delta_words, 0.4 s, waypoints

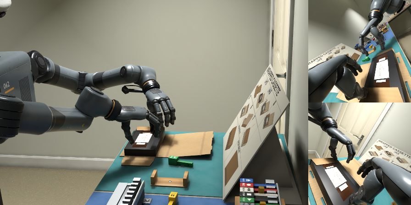R -60 487 1230, 26 94 23, 92 -31 25, 59, tips 17 4 124, 27 80 125, 6 80 125, -15 79 121. L -5 501 1354, 16 92 -36, -34 40 85, 45, tips 16 -16 123, 26 -78 125, 6 -77 124, -15 -78 121. Camera 560, -2 30 95, 100 5 0

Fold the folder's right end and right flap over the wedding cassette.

R up 3 near 41 tipnear 1 ccw 14 tipright 9 close 19t501519499i499490499m500494499r500499500 L left 8 down 15 near 4 tipaway 8 cw 16 tipleft 3 open 14t500513499i500500500m500500500r500500500
